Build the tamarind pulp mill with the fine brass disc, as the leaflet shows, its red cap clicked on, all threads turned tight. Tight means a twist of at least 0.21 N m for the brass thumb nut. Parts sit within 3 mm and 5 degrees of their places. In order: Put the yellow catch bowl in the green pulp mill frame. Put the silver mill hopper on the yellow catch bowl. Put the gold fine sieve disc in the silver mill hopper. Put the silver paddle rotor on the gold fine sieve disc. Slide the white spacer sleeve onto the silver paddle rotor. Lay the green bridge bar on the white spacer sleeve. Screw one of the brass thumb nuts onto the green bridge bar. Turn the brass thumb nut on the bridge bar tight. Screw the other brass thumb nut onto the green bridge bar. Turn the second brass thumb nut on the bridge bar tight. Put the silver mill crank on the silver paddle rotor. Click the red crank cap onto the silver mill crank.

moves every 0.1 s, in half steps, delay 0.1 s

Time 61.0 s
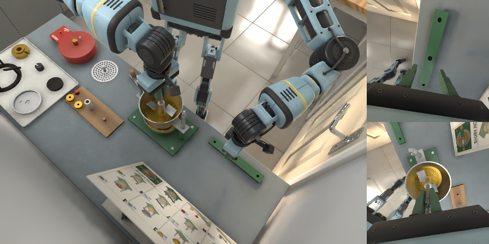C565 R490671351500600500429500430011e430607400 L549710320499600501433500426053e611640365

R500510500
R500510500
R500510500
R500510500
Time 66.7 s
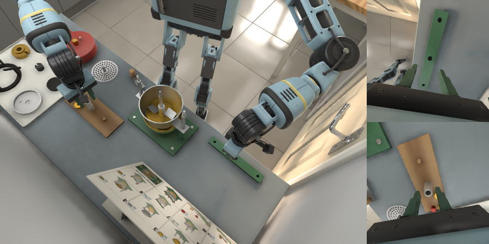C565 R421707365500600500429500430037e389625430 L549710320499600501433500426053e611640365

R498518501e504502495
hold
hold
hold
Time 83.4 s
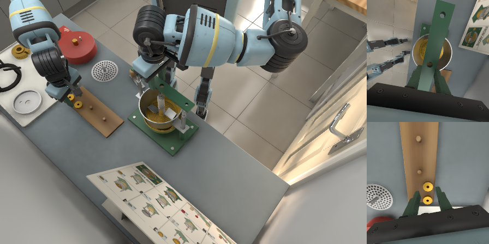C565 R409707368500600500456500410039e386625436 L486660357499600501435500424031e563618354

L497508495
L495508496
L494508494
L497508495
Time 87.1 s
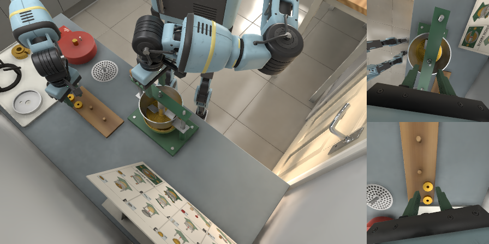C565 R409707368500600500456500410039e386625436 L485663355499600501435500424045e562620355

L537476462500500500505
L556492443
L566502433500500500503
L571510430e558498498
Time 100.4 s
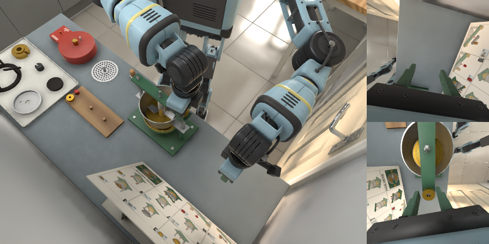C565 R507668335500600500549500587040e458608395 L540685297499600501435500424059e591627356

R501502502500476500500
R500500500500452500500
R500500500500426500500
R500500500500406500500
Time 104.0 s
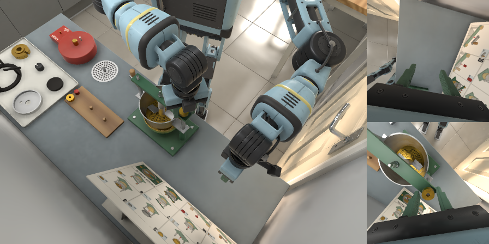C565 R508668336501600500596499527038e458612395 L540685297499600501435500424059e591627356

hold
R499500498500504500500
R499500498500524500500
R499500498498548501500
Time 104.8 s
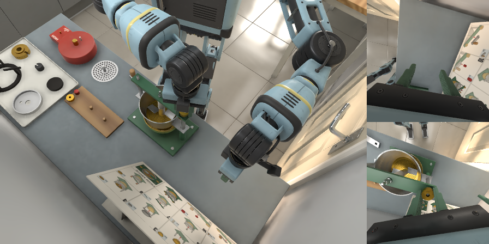C565 R508669336500600500597500475027e458612395 L540685297499600501435500424059e591627356

R499500498500604500500
R499500498499604498500
R499500498499602498500
R499498498499602498500
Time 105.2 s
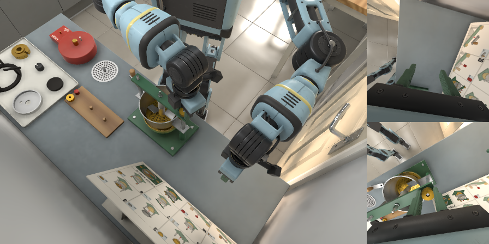C565 R508669336500600500550500414027e458612395 L540685297499600501435500424059e591627356

R499498498499602498500
R499498498500602500500
R499498498498604501500e501488502
R499498498497604499500
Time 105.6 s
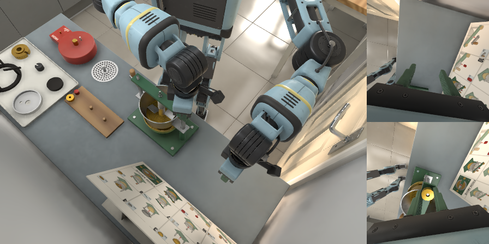C565 R508669336500600500475500403027e458612395 L540685297499600501435500424059e591627356

R499498498499602498500
R499498498500602500500
R501498497500602500500
R499498498497602499500
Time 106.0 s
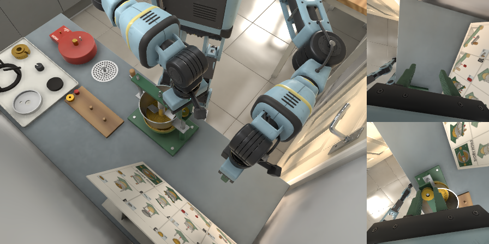C565 R508669336500600500414500449027e458610395 L540685297499600501435500424059e591627356

R498498496497602499500
R498498496500604500500
R498498496500604500500
R498498496499602498500
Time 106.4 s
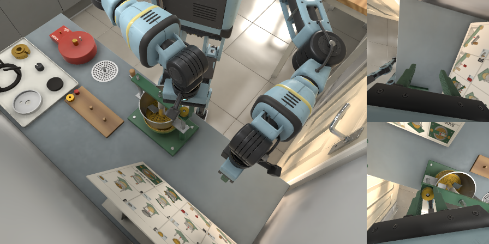C565 R508669336500600500403500524027e458610395 L540685297499600501435499424059e591627356

R498498496499602498500
R498498496499602498500
R498498496499604498500
R498498496499604498500
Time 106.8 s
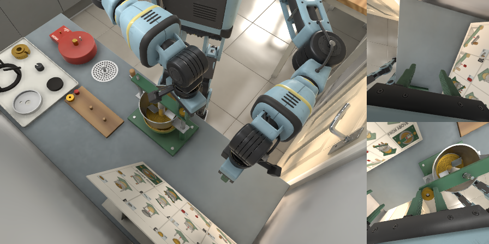C565 R508669336500600500448500585027e458609395 L540685297499600501435500424059e591627356

R498498496500602500500
R498498496500600500500
R497498499497584499500
R497498499498562501500
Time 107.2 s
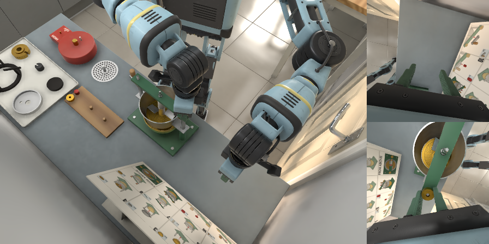C565 R508669336500600500523500597027e459608395 L540685297499600501435500424059e591627356

R497498499500534500500
hold
hold
R497498499500500500513
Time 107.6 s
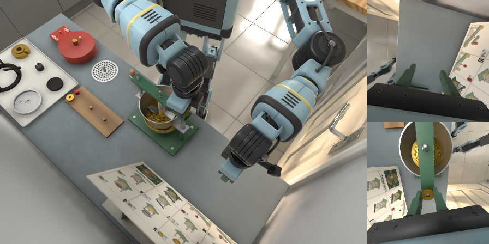C565 R508669336500600500550500587027e458608395 L540685297499600501435500424059e591627356

hold
hold
hold
R502500499500494500500
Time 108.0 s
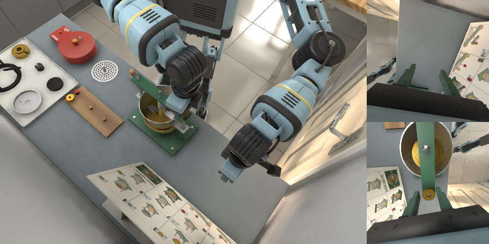C565 R507669336500600500550500586040e458608395 L540685297499600501435500424059e591627356

R502500499500474500500
R501500502500452500500
R500500500500426500500
R500500500498408501500
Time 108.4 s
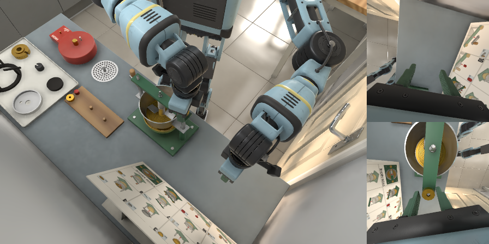C565 R508669336501600500533500595040e458608395 L540685297499600501435500424059e591627356

R500500500499400503500
R500500500501398502500
R500500500500398500500
R500500500500398500500
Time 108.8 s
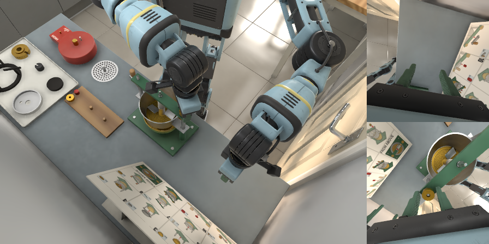C565 R508668336500600500461500592040e458609395 L540685297499600501435500424059e591627356

R500500500500398500500
R501500502501398502500
R500500500499398503500
R502500499500398500500
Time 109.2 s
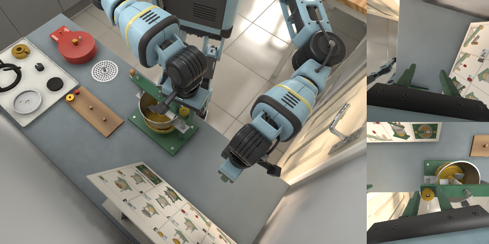C565 R507669336500600500407500538040e458610395 L540685297499600501435500424059e591627356

R500500500500398500500
R500500500500398500500
R500500500500398500500
R500500500500398500500
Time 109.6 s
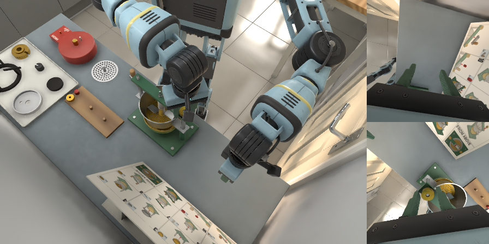C565 R508669336500600500408500462040e458610395 L540685297499600501435500424059e591627356

R500500500500398500500
R500500500501398502500
R500500500499398503500
R500500500500398500500
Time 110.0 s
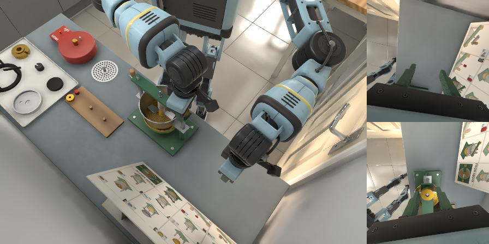C565 R508669336500600500461500408040e458611395 L540685297499600501435500424059e591627356

R500500500500398500500
R500500500500398500500
R500500500500398500500
R499500498501398502500
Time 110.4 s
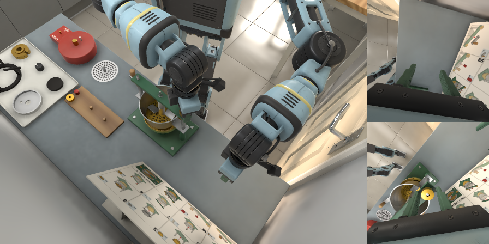C565 R508669336501600500537499407040e458611395 L540685297499600501435500424059e591627356

R500500500501398502500
R500500500500398500500
R500500500500398500500
R500500500500400500500
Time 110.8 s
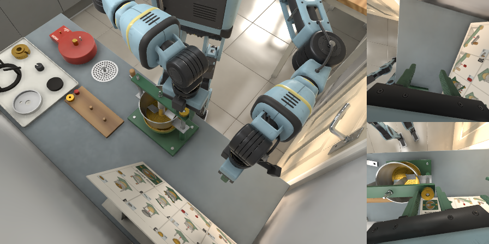C565 R508669336500600500592500460040e458612395 L540685297499600501435500424059e591627356

R500500500500416500500
R500500500500438500500
R500500500500466500500
R500502500
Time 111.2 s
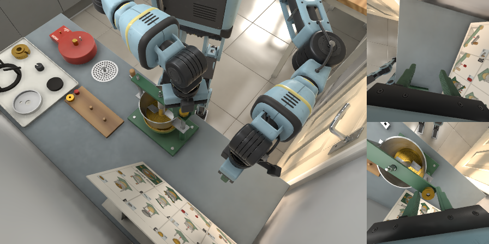C565 R508669336501600500598499522040e458612395 L540685297499600501435500424059e591627356

hold
R500500500498502501460
R500500500
R500500500500500500500
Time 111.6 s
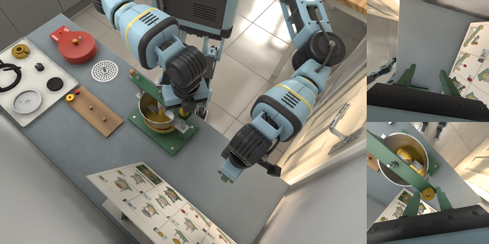C565 R508669336501600499597500526033e457612395 L540685297499600501435500424059e591627356

hold
R498500501500504500500
R498500501500524500500
R498500501500548500500
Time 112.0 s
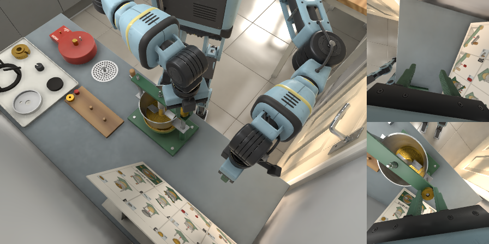C565 R508669336501600499597500525027e457612395 L540685297499600501435500424059e591627356

R498500501500574500500
R498500501502592499500
R500500500502600499500
R500500500500604500500
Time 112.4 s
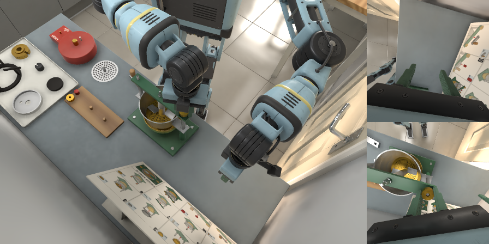C565 R508669336500600500596500474027e458612395 L540685297499600501435500424059e591627356

R500500500499604498500
R500500500499602498500
R500500500499602498500
R500500500499602498500
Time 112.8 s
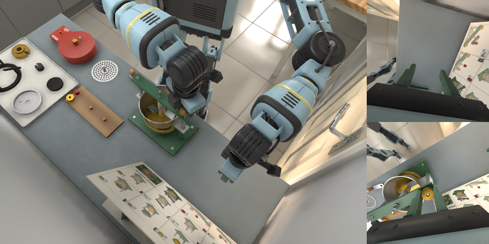C565 R508669336500600500550500413027e458612395 L540685297499600501435500424059e591627356

R499500498499602498500
R501500497499602498500
R501500497499602498500
R501500497497602499500
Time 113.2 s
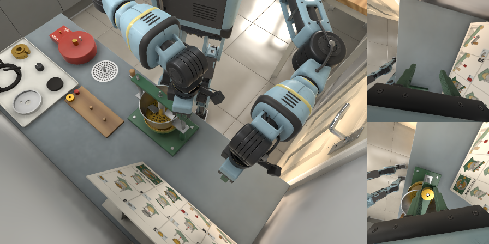C565 R507669336500600500474500403027e458612395 L540685297499600501435500424059e591627356

R501500497497602499500
R501500497497602499500e498490501
R501500497497604499500
R500500496497604499500
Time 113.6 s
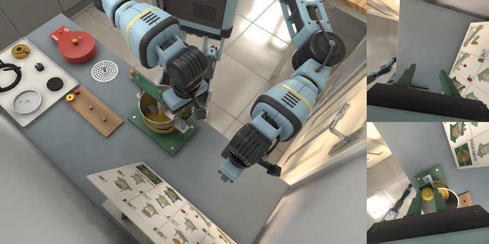C565 R508669336500600500414500449027e458611395 L540685297499600501435500424059e591627356

R500498496499602498500
R498498496499602498500
R498498496497602499500
R498498496497602499500
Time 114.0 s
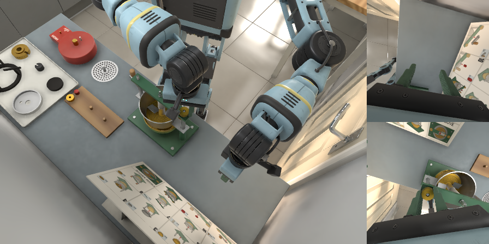C565 R508669336500600500403500525027e458610395 L540685297499600501435500424059e591627356

R498498496499602498500
R498498496499604498500
R498498496499604498500
R498498496499602498500
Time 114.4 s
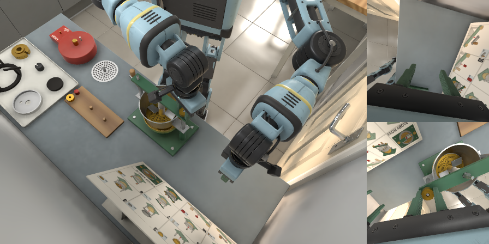C565 R508669336500600500448500586027e458609395 L540685297499600501435499424059e591627356

R496498497500602500500
R496498497500600500500
R496498497498584501500
R497498499498562501500
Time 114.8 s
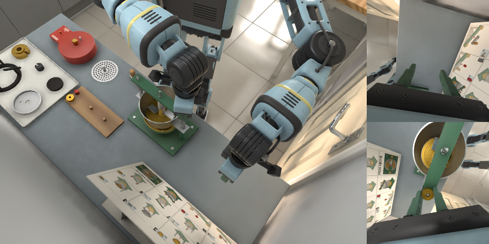C565 R508669336500600500523500597027e459608395 L540685297499600501435500424059e591627356

R497498499500534500500
hold
hold
R497498499498500501513
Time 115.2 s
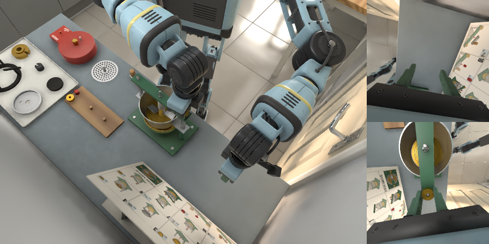C565 R508669336500600500550500587027e459608395 L540685297499600501435500424059e591627356

hold
hold
hold
R502500499500496500500
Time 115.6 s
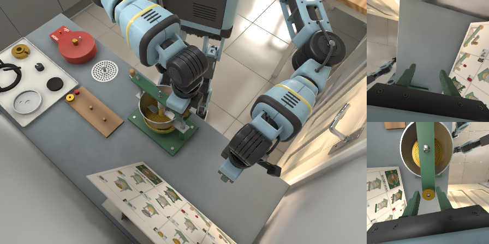C565 R507669336500600499550501587040e458608395 L540685297499600501435500424059e591627356

R500500500500476500500
R500500500500452500500
R500500500500426500500
R501500502500406500500
